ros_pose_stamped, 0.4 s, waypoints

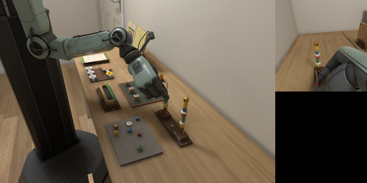R 570 265 116, 39 48 -79, 78 -63 0, 2, tips 20 40 149, 22 69 150, 8 53 79, -14 50 69. Camera 979 -216 528, -64 55 -54, 65 76 0
pose: {position: {x: 0.5697, y: 0.2654, z: 0.1156}, orientation: {x: -0.854, y: -0.405, z: -0.294, w: 0.142}}
gripper: {position: 0.0020}
thumb: {thumb_x: 0.0204, thumb_y: 0.0400, thumb_z: 0.1486}
index: {index_x: 0.0216, index_y: 0.0692, index_z: 0.1503}
middle: {middle_x: 0.0084, middle_y: 0.0530, middle_z: 0.0786}
ring: {ring_x: -0.0136, ring_y: 0.0505, ring_z: 0.0694}

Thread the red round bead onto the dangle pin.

pose: {position: {x: 0.5699, y: 0.2655, z: 0.1155}, orientation: {x: -0.854, y: -0.405, z: -0.294, w: 0.141}}
gripper: {position: 0.0568}
thumb: {thumb_x: 0.0198, thumb_y: -0.0006, thumb_z: 0.1507}
index: {index_x: 0.0191, index_y: 0.1174, index_z: 0.1507}
middle: {middle_x: 0.0079, middle_y: 0.0524, middle_z: 0.0841}
ring: {ring_x: -0.0136, ring_y: 0.0495, ring_z: 0.0759}
